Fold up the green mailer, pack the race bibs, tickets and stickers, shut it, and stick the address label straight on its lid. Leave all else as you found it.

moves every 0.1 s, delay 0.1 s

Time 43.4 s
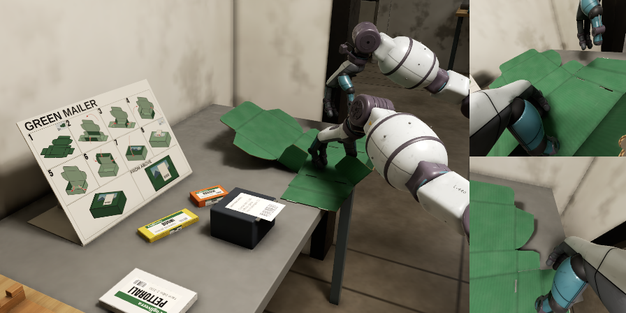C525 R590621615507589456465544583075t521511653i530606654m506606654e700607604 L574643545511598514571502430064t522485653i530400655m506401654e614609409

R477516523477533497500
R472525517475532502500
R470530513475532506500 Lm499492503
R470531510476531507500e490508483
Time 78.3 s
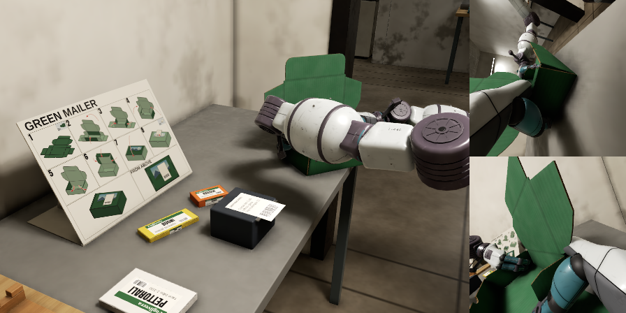C525 R584640591442544431419481555103t522494653i530618655m505618654e747640589 L538642566472574561409500458004t522440650i529417653m506416653e600586444

Rt484513500 L504504502503501501500t502484493i500506498m500505498
L504507502507501503500t501489495i500503499m500503498
Rt484512499 L504510501509501504500t501492497i500501500m500502499
Rt494507500i500498500m501499500 L503510501509501504500t500494497i500499500m500501499
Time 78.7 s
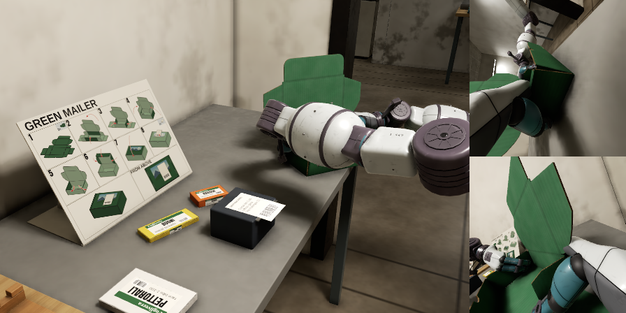C525 R584640591443544431419481555101t522497654i530618655m505618654e747640589 L539643567470569566409500458006t522442651i529417653m506417652e601589441

Rt498509501i500494501m501497500 L503513500510501504500t499494498i500498500
Rt499511501i500492501m500495500 L502516499511501505500t500491496i500499500m500499501
Rt498507501i500495501m500497500 L502519499510501504500t500491497
Rt495503500m500498500 L501521499
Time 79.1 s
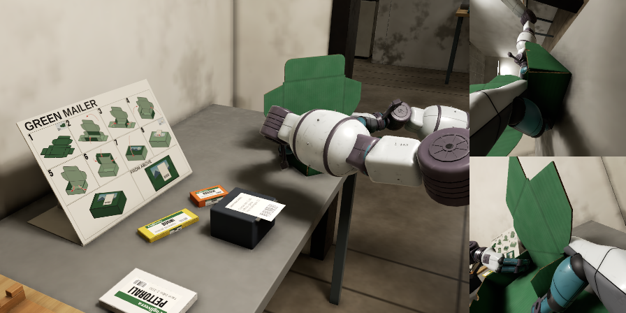C525 R584641591441544432420479555090t525504654i530614655m506614654e747641589 L539642567468565569410501457008t523444652i529415653m506416653e603592439

Rt495499499i500498500
Rt496498499i500499499 L501521500t500491497m500501500
hold
Ri500499500m500499500
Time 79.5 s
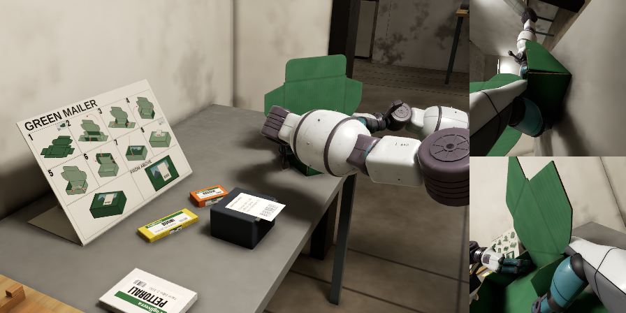C525 R584641591441544432420478555090t525503654i530614654m506613654e747641588 L539643567468566568410501456007t522443652i529416653m506416653e602592439

Ri500498500
hold
Rm500499500 Lt501490497i500501500
Ri500499500 L501516499t502484494i500505499m500504499
L502511497t502483493i500506499
R496504499 L503510492509500505500t502483493
R495504500 L504510485509496505500m500504499
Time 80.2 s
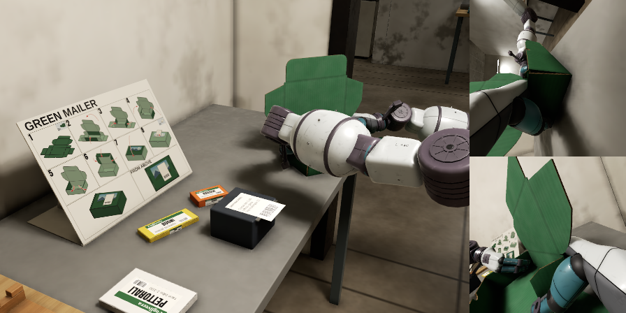C525 R584641591441544432420478555090t527502654i530613654m506612654e747641588 L539642566467566568410500456005t522442652i530417653m506416653e602592437

R494503500t494499499i500502500m500503500 L508510476509491504500i500505499
R494503500t493496499i500505500m500506500 L511511471508487504500
R493503501t492495499 L515511468508484504500e515516435
R493504503t491496500 L518511469508483505500t502483493i500506499m500505499
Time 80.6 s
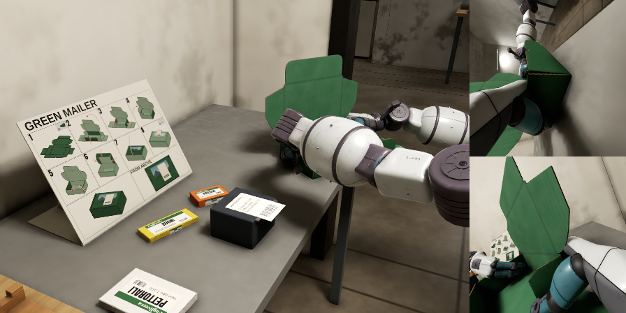C525 R582641591441544432420478555096t527500653i530616655m506616655e745641588 L541642557455565561419499441005t522441652i530417653m506416654e604594417

R493504503t490497499 L521510470507483505500
R494505502t489498499 L523511473507484505500
R494505502t488499499 L523510478507486505500t502483493
R495505502t487501499 L523510483506488505500
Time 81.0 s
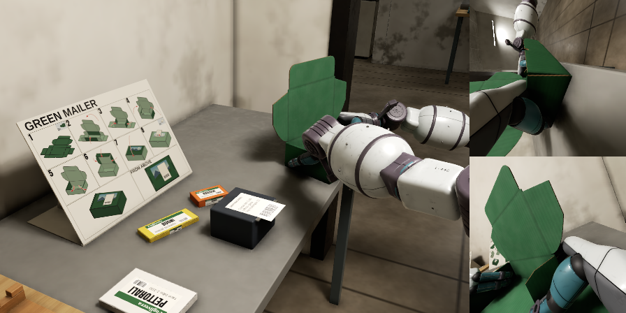C525 R580641592441544432420478556103t526495653i530618655m506618654e743640588 L546643545440564547438499422005t522441652i530416653m506415654e606589398

R495505502t486503499 L524511486506490505500m500506498
R495506502t485505500 L524511488505490505500t502482493e527536476
R494506501t485507500 L521511488504489505500
Rt485510500 L514511492504492506500
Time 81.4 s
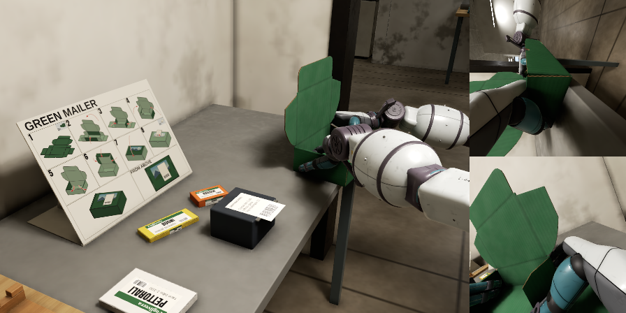C525 R579640593441544432420479555107t525491652i530618655m506618654e742639589 L553642539433564538450500413005t521443652i530418653m506416654e610593392

Rt485512500 Lt503481492
Rt485513500
Rt484513500
Rt484512500
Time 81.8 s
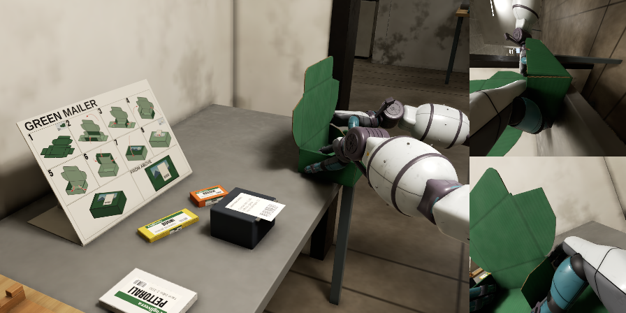C525 R579640593442544431419479555104t524494652i530618655m506618654e741639589 L556642537430562534457501410005t520442652i530418653m506416654e614599390

Rt483512500
Rt483512500
Rt483512500
R497506500 L502508501
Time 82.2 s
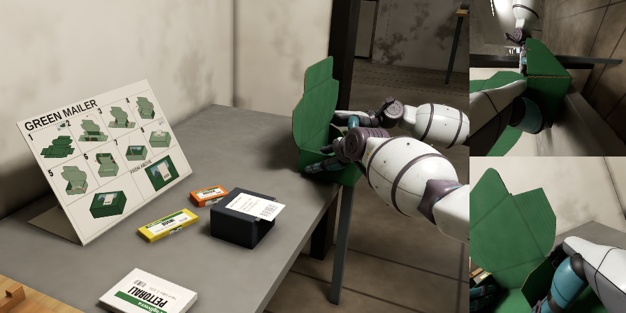C525 R579640593442544431419480555101t523497653i530618655m506618654e741639589 L556642537430562534457501410005t520442652i530418653m506416654e614599390

R497502500t483512499 L502503501
R494501500502499502500 L502501501502500505500
R491502501502497502500 L502501500502497504500
R488505502502496502500t487506499 L501502500502495504500
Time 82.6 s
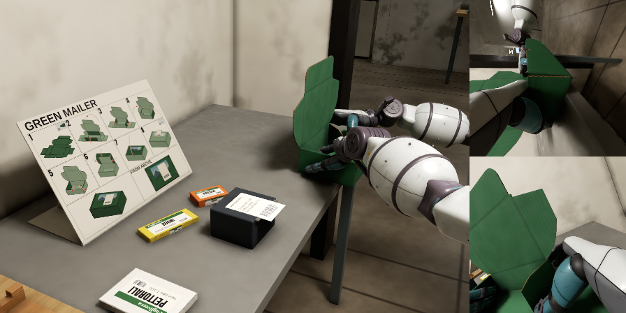C525 R578639594443544430418479554092t516505654i530618655m506618654e739639590 L556642536428562533459500409005t521442652i530417653m506415654e615601389

R487505501502495501500t491501499 L501502500502494503500
R490506499502496501500t493497499 L500502500501496503500
R494507499t494493498 L500502500501498502500
R498510499t495492498
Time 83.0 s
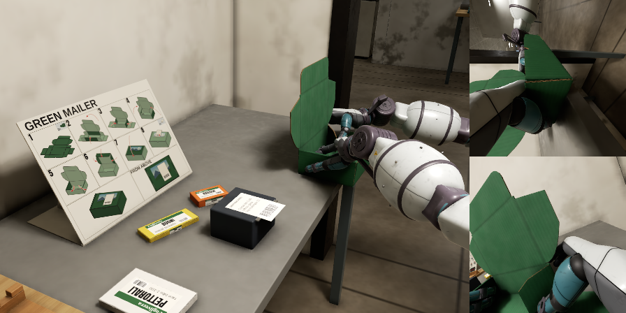C525 R574639594446544428416478550090t515508654i530618655m506618654e734637591 L556641536425559529464500407005t521441652i530417654m506414654e618606390

R499513498t496490498 L500503500
R500513497t496489498
Rt495487498
R499510496t494486498
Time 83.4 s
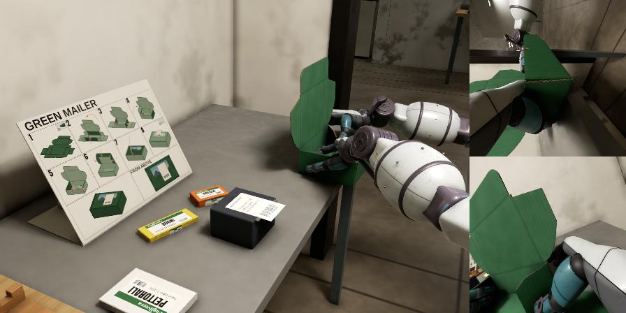C525 R574640595446544428416478550091t521507654i530618655m506618654e734637590 L556641536425559529464500407005t521441652i530417654m506414654e619606390

Rt493484497
Rt491484497
Rt490484496 Lt501492497i500504499m500504499
Rt490485496 L499502500t500501500i500501500m500501500
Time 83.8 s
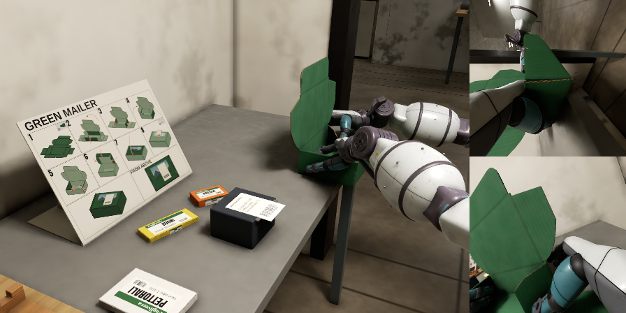C525 R574640595446544428416478550097t524500654i530618655m506618654e734637590 L556641536425559529464500407006t521441652i530417654m506414654e619606390

Rt489486496 Li500499500m500499500
hold
Rt487489496 L499498500t501500500i500498500m500499500
L500492499t500501500m500499500
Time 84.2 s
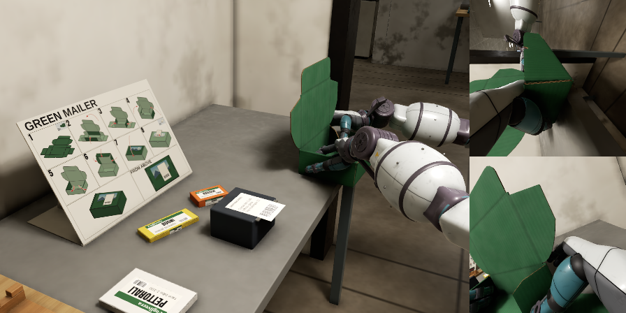C525 R574641595445543428416478550101t524496653i530618655m506618654e734637590 L556641536425559529464500407009t520443652i530415654m506412654e619606390

Rt486490496 L505482499500500499500t500505500i500495500m500495500
Rt486492497 L512470500501502495500t500515500i500491500m500491499
Rt485492497 L517462502501503491500t500522501i500487501m500488500
Rt485492497 L520458503501504488500t501526501i500487501m500489500
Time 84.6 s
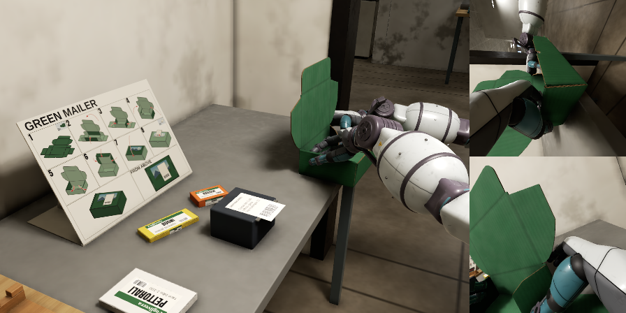C525 R574640595446543428416479550102t524496653i530618655m506618654e734637590 L559633536428562531463503407024t521451653i530408654m505406654e617603388

Rt484493497 L520462505502499484500t501523500i500487500m500490500
Rt484494496 L518471507503490478500t500519500i500488500m500490500
Rt484495496 L514484508502482474500t500513500i500490500m500491500
L509491509502477473500i500495500m500495500
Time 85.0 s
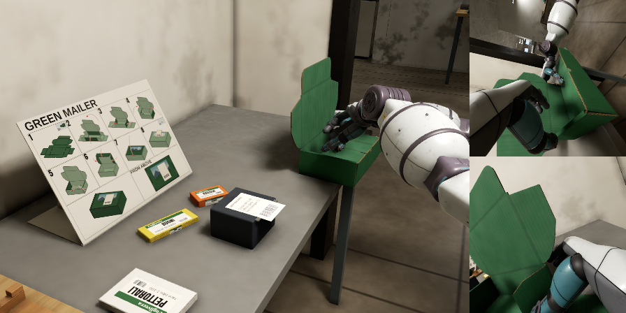C525 R574640595446543428416479551102t523496653i530618655m506618654e734637590 L569619538446580527476516404070t521481653i530390655m505391654e613599392

R500508498502499501500t484497497 L505496508502475474500i500499500m500499500e499514525
L504499508502474474500i500502500m500502500e500513525
R500508498t484499498 L504500507502473474500m500503500e500513526
Rt484500498 L504499507502473474500i500503500m500503500
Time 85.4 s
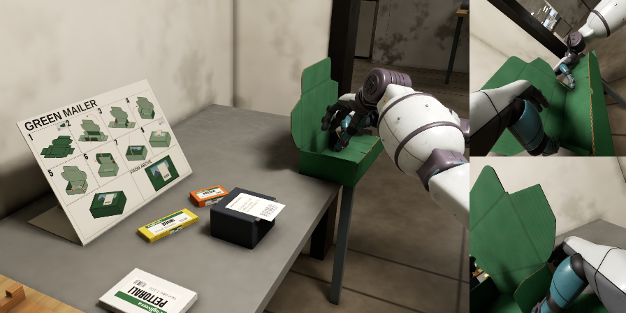C525 R574640594446543428416479550102t523496652i530618655m506618654e734637590 L572618540471595514518520404073t521484653i530390655m505391654e613604402

Rt484501498 L504501507502474474500i500503500m500503500
Rt483501498 L503500506502474475500i500503500m500503500
Rt483502498 L502502505501476477500i500503500m500503500
L502502504501480481500i500503500m500503500
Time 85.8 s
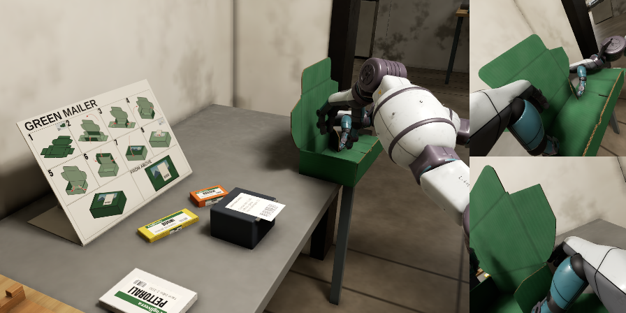C525 R574640594446543428416479550100t523497652i530618655m506618654e734637590 L575618542501599512557509418070t521484653i530394655m505394654e614609412

Rt483503498 L501502503501487487500i500503500m500503500
L500502501i500503500m500503500
Rt483504498 Li500503500m500503500
Li500503500
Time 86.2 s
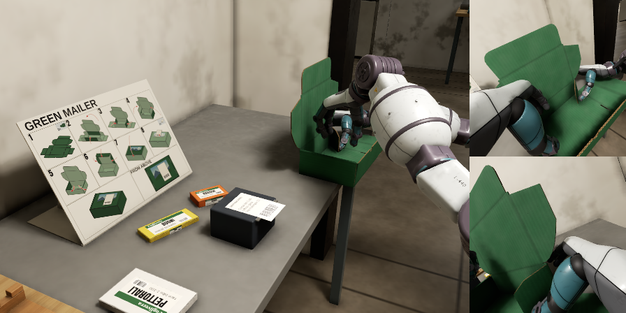C525 R574640594446543428416480550100t522498652i530618655m506618654e734637590 L576618542511598513567502426066t521484653i530397655m506398654e614611415

Rt483504499 Li500503500m500502500
Rt483505499
L499502502i500501500
L498508503500501500500
Rt482505498 L498516504500502500500
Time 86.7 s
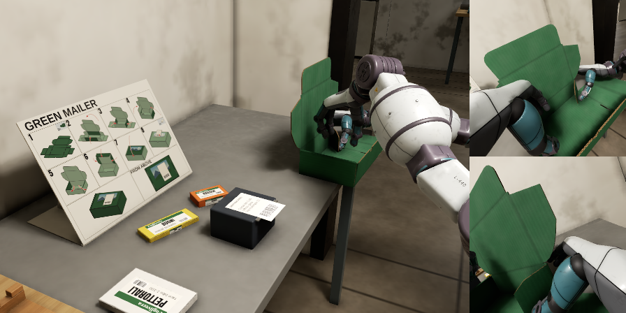C525 R574640594446543428416480550099t522498653i530618655m506618654e734637590 L576618543511599513567503425064t521484653i530400655m506400654e614611415

Rt482505499 L497527503
L497534503500501500500
L497538502
L498538501
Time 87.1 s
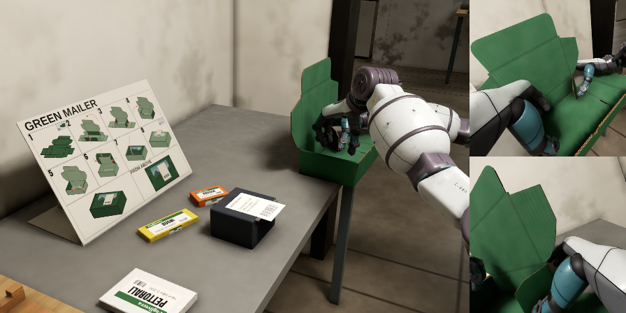C525 R574640594446543427416480550099t522499654i530618655m506618654e734637590 L576629544511599513565502424064t521484653i530400655m506400654e618615414

Rt482504498 L498535501e508508495
L499531501
L498521501
Rt482504498 L499514500
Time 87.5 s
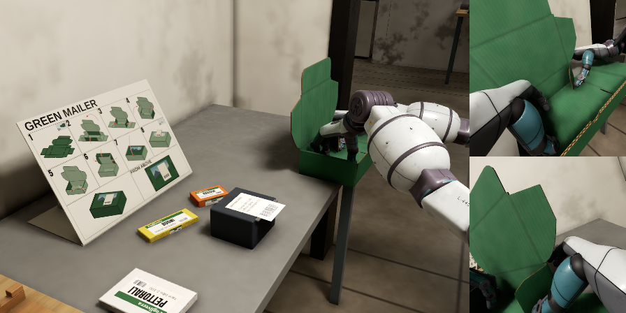C525 R574640594446543427416480550099t522499654i530618655m506618654e734637590 L575642544511599513565503424064t521484653i530400655m506400654e621618412

L499507501
Rt482503497
L499504501t500501500
hold
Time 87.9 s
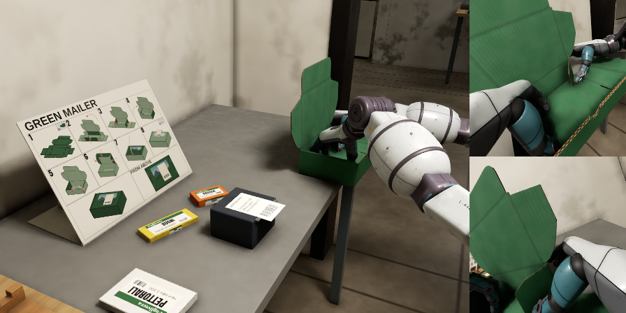C525 R574640594446543427416480550099t521499653i530618655m506618654e734637590 L575643544511599513565502424064t521484653i530400655m506400654e621619412

Rt482502498
hold
L499507501
L499510501
L499512501
L499513500t500501500
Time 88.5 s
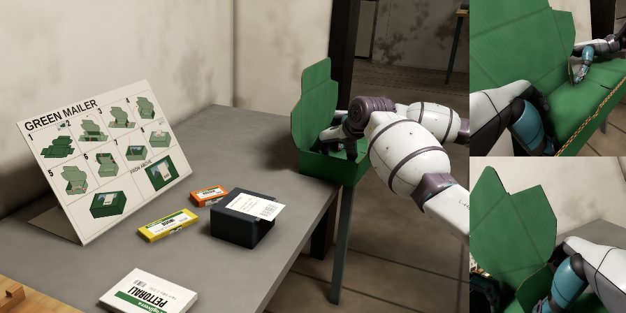C525 R574640594446543428416479550098t521499653i530618655m506618654e734637590 L575643544511599513565502424064t521484653i530400655m506400654e621619413

L499514500
Rt482501498
Lt500501500m500499501
hold
R499509500t482500497
R505507501 L499515501m500499501
R513505502 L499516501t500501501
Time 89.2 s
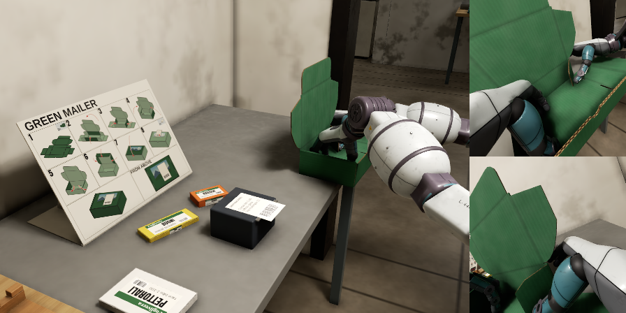C525 R575640594446543428416479550096t520502654i530618655m506618654e735637590 L575644544511599512565502424064t522485653i530400655m506400654e621619413

R522502505t483497497
R529500509t485494497 L500516500t499500501
R535498518504500500500t489492497 Lm500497502
R538495526506501499500t491491497 Lt499499501m499497502
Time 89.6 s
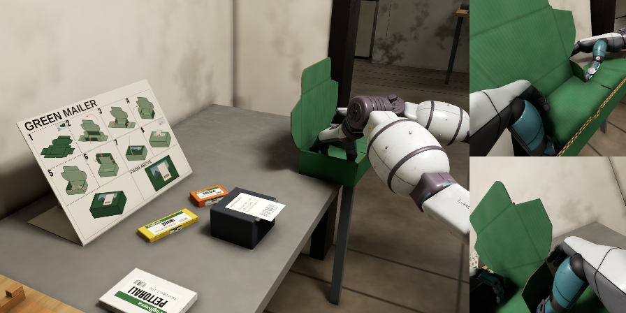C525 R587638598445544429417478551095t512502653i530618655m506618654e746638593 L575644544511599512565502424065t522485653i530400655m506401654e621618413

R540488526510502498500t494492498
R539481520515504497500t497495499
R535472508520506496500t508499502e545475529 Lm500496501
R530468498523508495500t513502502e538478523 L500516499m500495501
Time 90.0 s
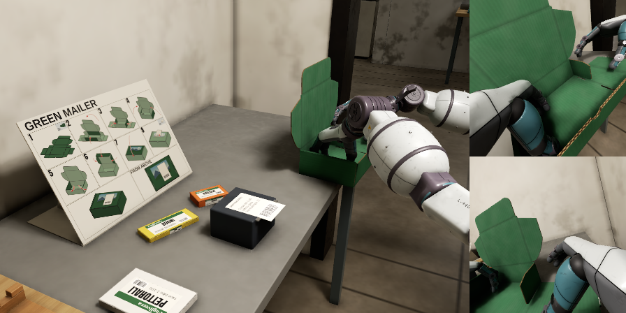C525 R603631606443559443419471551103t508495651i530618655m506618654e764631602 L575643544511599512565502424064t521485654i530400655m506401654e621618413

R527468487526509494500t513503502e524498499
R526473479527510494500e508524471 Lt499499500
R525478473529511493500e499531461 Lm500495501
R524485465530511492500e496528463
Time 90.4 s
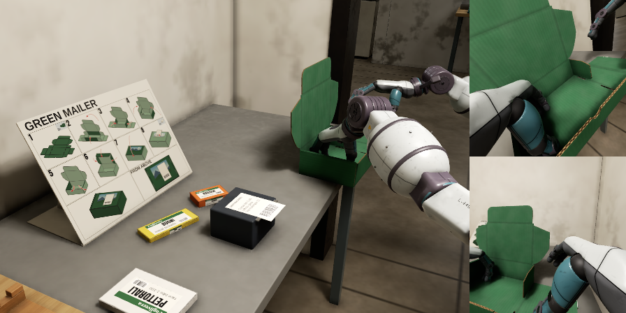C525 R615620600443579478423458549100t520497653i530618655m506618654e770636596 L575643544511599512565502424064t522484654i530400655m506400654e621618413

R521493462529511493500e495523467 Lt499499499
R512513471520508495500 Lm499495501
R502528485510504497500 Lm499495502
R496533496 Lm499495502
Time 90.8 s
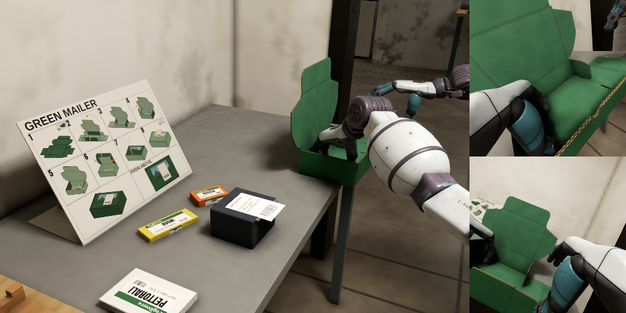C525 R621620590446584508426449544100t521497653i530618655m506618654e770643586 L575644544511599512565502424064t522484653i530400655m506400654e621619413

R495527500
R496516500500500499500
R497507500 Lt499498501m499494502
hold
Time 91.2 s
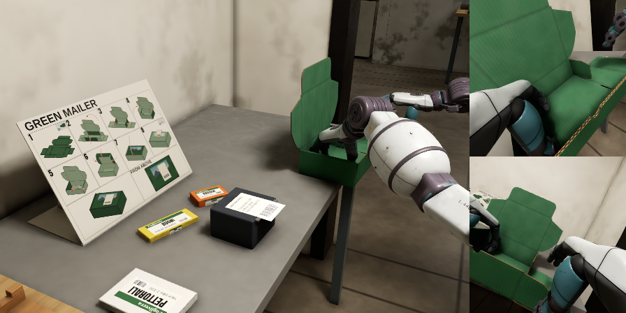C525 R620628590447584510426449544100t521497653i530618655m506618654e772646580 L575644544511599512565502424065t522485653i530400655m506400654e621619413

hold
R491501505499500500500t501503500i500497500m500498500 Lm499494502
R482500509498500500500t501506500i500494500m500494500
R474499514497499500500t500509500i500491500m500491500
